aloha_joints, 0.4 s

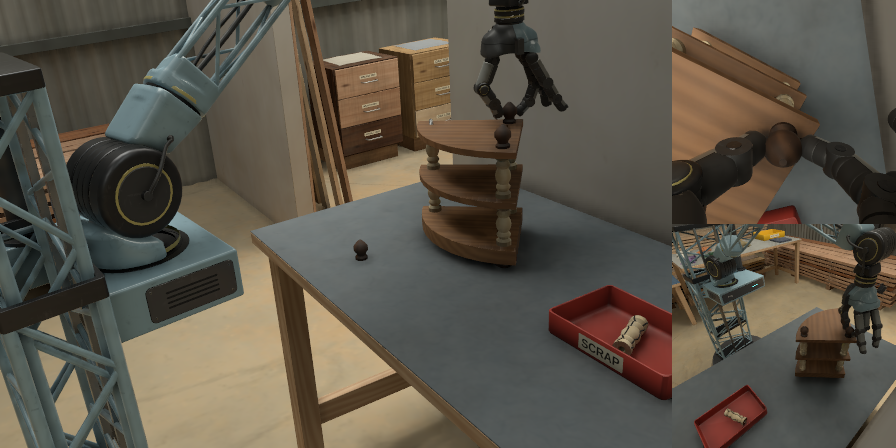R joints -9 47 -17 63 13 72 20, 898 0 292, 0 0 -100, 89 -46 0, 25, tips 0 -26 176, 30 94 176, 0 23 178, -30 103 173. Torso joints 477. Base. Camera -215 -1014 684, 49 78 -39, 82 -57 -10
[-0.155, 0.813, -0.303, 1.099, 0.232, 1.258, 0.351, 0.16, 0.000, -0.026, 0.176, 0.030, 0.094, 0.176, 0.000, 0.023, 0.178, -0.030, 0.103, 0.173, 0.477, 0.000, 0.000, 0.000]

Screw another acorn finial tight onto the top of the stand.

[-0.189, 0.827, -0.378, 1.092, 0.294, 1.275, 0.715, 0.06, 0.000, -0.003, 0.167, 0.030, 0.094, 0.176, 0.000, -0.011, 0.163, -0.030, 0.108, 0.169, 0.477, 0.000, 0.000, 0.000]
